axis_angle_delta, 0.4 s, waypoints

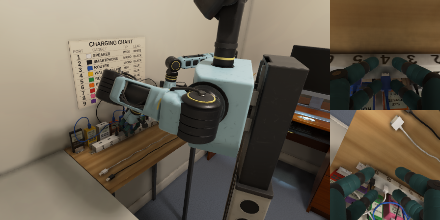R 332 -337 143, 9 2 -100, -24 97 0, 27, tips 19 -22 131, 19 22 131, -19 19 131, -19 -18 131. L 469 -137 49, 41 -8 -91, 32 95 6, 17, tips 19 17 131, 19 -16 131, -19 -12 129, -19 16 131. Base. Camera 10 636 579, 29 -86 -42, -94 -34 5

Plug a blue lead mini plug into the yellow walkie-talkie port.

right position: 0.1 0.0 0.0; gripper: 2.7; index: 0.0 0.0 0.0; middle: 0.0 0.1 -0.1; ring: 0.0 0.0 0.0
left position: 0.1 0.0 -0.7; rotation: -0.07 -0.11 -0.99 1.0; gripper: 1.7; thumb: 0.0 -0.1 0.0; index: 0.0 -0.1 -0.1; middle: 0.1 1.0 -0.4; ring: -0.5 -1.0 -0.4
